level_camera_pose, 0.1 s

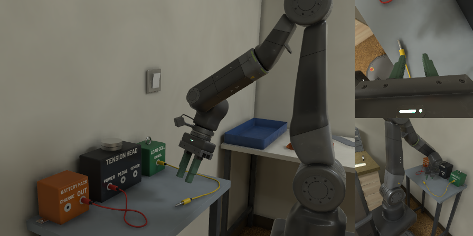R 30 381 939, -35 91 -21, -52 0 85, 36. Camera 451, 0 21 98, 100 -2 0
R507595485465591479448500585036

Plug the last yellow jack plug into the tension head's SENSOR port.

R509596479468591474436500577036
